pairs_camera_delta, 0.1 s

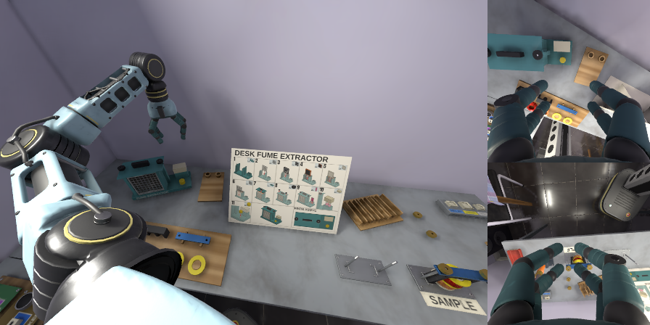R 626 269 152, 0 75 67, -98 -14 15, 15, tips 19 -16 131, 19 16 131, -19 16 131, -19 -15 131. L -264 -99 595, 0 74 67, 95 -21 24, 59, tips 18 37 131, 19 -38 131, -19 -38 131, -19 38 132. Base. Head 36 42. Camera 625, 0 -74 -67

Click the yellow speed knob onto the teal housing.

done
